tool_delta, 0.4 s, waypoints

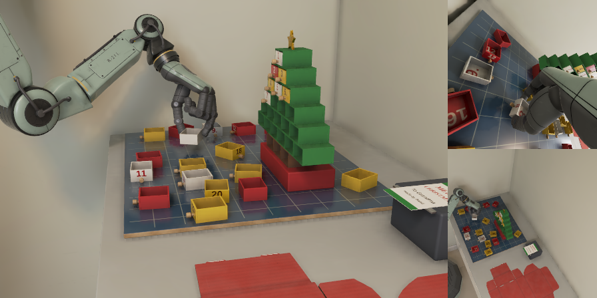R -77 306 1100, -6 97 -25, 97 0 -22, 23, tips 20 26 148, 20 84 150, 8 52 82, -13 49 74. Base. Camera 363, 0 31 95, 100 1 0

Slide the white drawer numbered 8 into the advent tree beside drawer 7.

R474493491492499472485t501510498i501490498m500501495r500501496
